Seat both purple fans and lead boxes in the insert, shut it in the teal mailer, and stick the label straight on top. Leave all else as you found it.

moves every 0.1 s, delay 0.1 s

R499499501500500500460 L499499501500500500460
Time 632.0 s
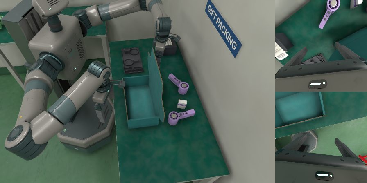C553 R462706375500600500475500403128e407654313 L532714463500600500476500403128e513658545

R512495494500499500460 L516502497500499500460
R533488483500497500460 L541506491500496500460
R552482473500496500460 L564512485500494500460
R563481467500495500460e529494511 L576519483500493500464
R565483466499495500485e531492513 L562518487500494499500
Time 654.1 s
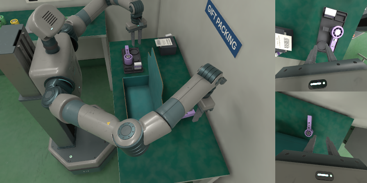C553 R561695359500600500527500404044e493649313 L500721518499600499415499447039e447671582

L563490542501457499500e519493487
L563492542501457499500
L564496542501457499500
L563501542501457499500
L563509542501457499500
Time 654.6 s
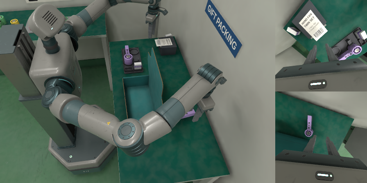C553 R561695359500600499527499404044e493649312 L527716535499600499462498408039e455669576

L562515541502457499500
L561523540502457499500e541504464
L556527537502459499500e541506461
L539522526502470499500
hold
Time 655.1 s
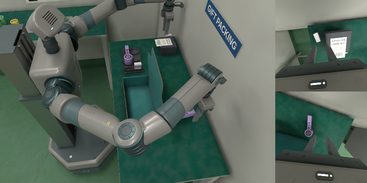C553 R561695359500600499527499404044e493649312 L553723552499600498523499403039e470670564

L505504505
hold
hold
hold
hold
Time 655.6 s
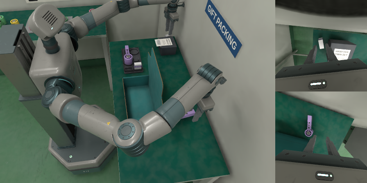C553 R561695359500600500527500404044e493649312 L558726556500600500537500407039e473671560

hold
L499499499
hold
L500499499
hold
L499499499
hold
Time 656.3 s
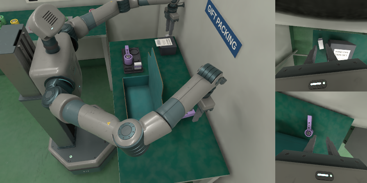C553 R561695359500600500527500404044e493649312 L558726555500600500536500407039e473671560

hold
L500509501500499500497
L501519501500498500500
L501527501
L500528501500498500497
L499523501
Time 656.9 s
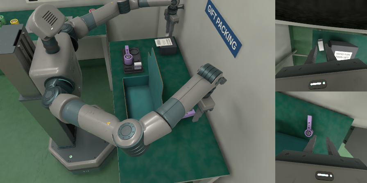C553 R561695359500600500527500404044e493649312 L559731555500600500538500407036e474673560

L498518500500500499497
hold
L499504499500500499497
hold
L499500500500500500497
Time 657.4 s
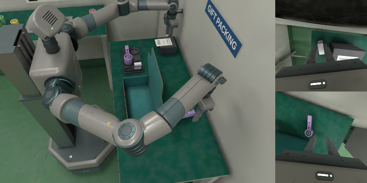C553 R561695359500600500527500404044e493649312 L559738556500600500538500408027e473677561

hold
L498499500500500500497
hold
L498499500500500500497
L499499500
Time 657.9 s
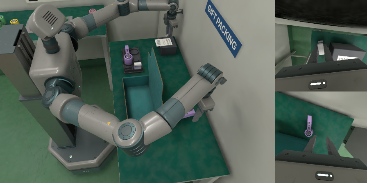C553 R561695359500600500527500404044e493649312 L559739556500600500538500408022e473678561

L499494500
L499472499
L497446498e505471492
L491428491500501500500
L482425482500503500500
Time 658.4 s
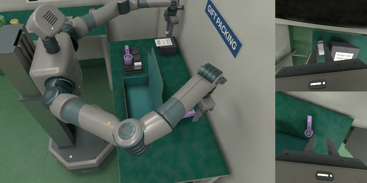C553 R561696359500600499527499404044e493649312 L558729556500600500538500408021e473674561

L471434469500505500500
L461446460500505500500
L453461451500505500500e479477516
L447475445500505501500e478481516
L443486441499505501500e481485514
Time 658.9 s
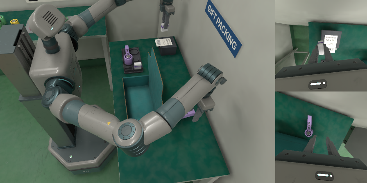C553 R561695359500600500527500404044e493649312 L547706543501600500533500406021e467662565

L442494440499505501500e484493512
L442498440499505501500e489496508
L442501440499506501500e494497504
L442503439499506501500
L442505439499505501500
